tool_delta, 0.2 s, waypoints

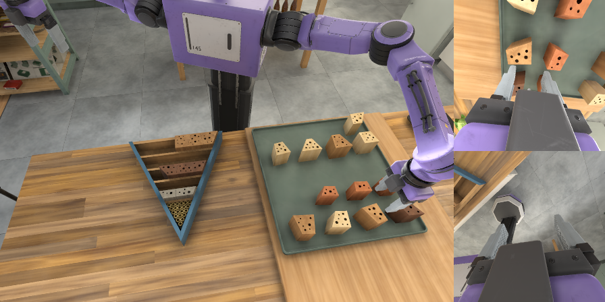R -522 435 674, 0 100 0, -96 0 30, 94. L 436 647 283, -1 100 0, -12 -1 99, 52. Base. Camera 787, 0 83 56, 100 0 0

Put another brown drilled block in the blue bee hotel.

R500500500 L441481505500499500500
